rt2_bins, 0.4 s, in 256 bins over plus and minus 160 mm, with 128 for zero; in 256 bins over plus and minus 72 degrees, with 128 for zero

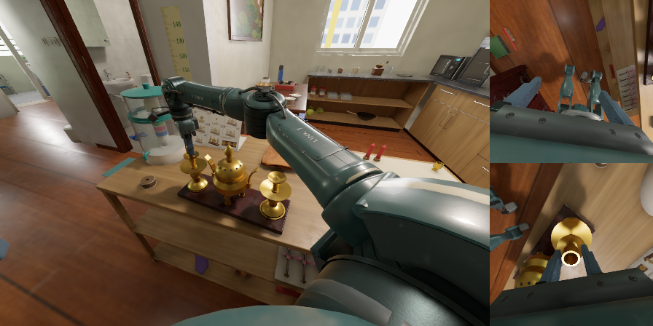R 635 -202 204, 0 0 -100, 99 -14 0, 37. L 314 160 355, 0 0 -100, 0 -100 0, 110. Base. Head -37 36. Camera 99 -53 518, 65 -49 -59, -60 -80 0

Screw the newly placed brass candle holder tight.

0 128 128 128 128 128 201 170 128 128 128 128 128 128 0 128 128 128 128 128
